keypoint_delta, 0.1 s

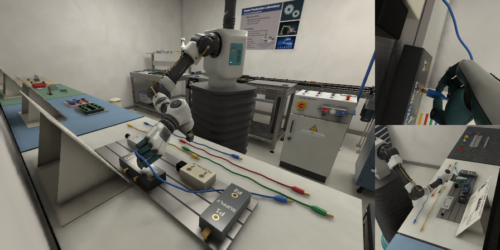R -155 311 453, -80 57 -17, 20 -1 -98, 1, tips 15 36 106, 18 58 109, 7 45 63, -10 43 55, -22 42 51. Base. Camera 385, 0 38 92, 100 0 0

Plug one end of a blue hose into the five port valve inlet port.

R505503502503501495501501504t505517490i504482487m500500500r500500500l500500500 B500500500
